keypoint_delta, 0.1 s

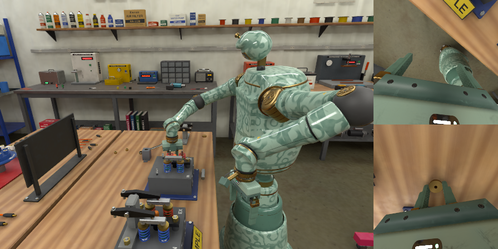R -88 643 1154, 0 100 -1, 98 0 18, 32. L 176 524 611, 0 100 0, -31 -1 95, 110. Base. Camera 661, 0 35 94, 100 1 0

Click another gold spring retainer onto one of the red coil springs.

R500496499531500506468500495 L500500500 B500500500
